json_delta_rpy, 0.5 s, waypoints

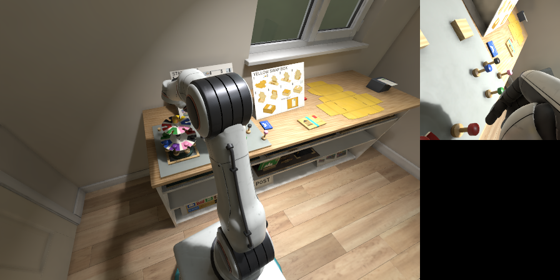R 521 -141 113, -42 -1 -91, 2 -100 0, 22, tips 21 36 177, 22 97 179, 9 62 105, -14 57 94, -31 56 85. Camera 14 121 688, 62 -31 -72, -44 -90 0

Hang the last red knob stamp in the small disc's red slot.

{"arm": {"position": {"x": -0.1, "y": -1.7, "z": -5.5}, "rotation": {"roll": 0.0, "pitch": -0.3, "yaw": -0.1}, "thumb": {"thumb_x": -0.6, "thumb_y": 0.1, "thumb_z": 0.1}, "index": {"index_x": -0.2, "index_y": -0.5, "index_z": -0.1}, "middle": {"middle_x": -0.1, "middle_y": 0.2, "middle_z": 0.3}, "ring": {"ring_x": -0.1, "ring_y": 0.4, "ring_z": -0.6}, "little": {"little_x": 0.2, "little_y": 0.0, "little_z": 0.1}}}
